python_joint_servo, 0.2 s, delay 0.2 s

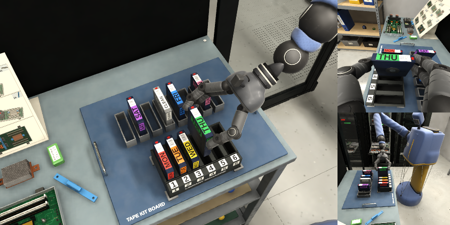R joints 122 8 -121 116 -4 -13 -149, 631 367 198, 20 82 -54, 97 -23 1, 95, tips 0 -61 177, 15 57 178, -15 57 178. Torso joints 599. Base. Camera 322 666 900, 46 -30 -84, -60 -80 -4
arm.servo_j([2.129, 0.133, -2.118, 2.028, -0.073, -0.227, -2.609])
arm.gripper.move(0.095)
arm.move_thumb(0.000, -0.061, 0.177)
arm.move_index(0.015, 0.057, 0.178)
arm.move_middle(-0.015, 0.057, 0.178)
torso.move(0.599)
base.move(0.000, 0.000, 0.000)

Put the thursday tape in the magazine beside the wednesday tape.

arm.servo_j([2.091, 0.123, -2.140, 2.037, -0.053, -0.262, -2.643])
arm.gripper.move(0.081)
arm.move_thumb(0.000, -0.028, 0.172)
arm.move_index(0.015, 0.030, 0.175)
arm.move_middle(-0.015, 0.029, 0.175)
torso.move(0.601)
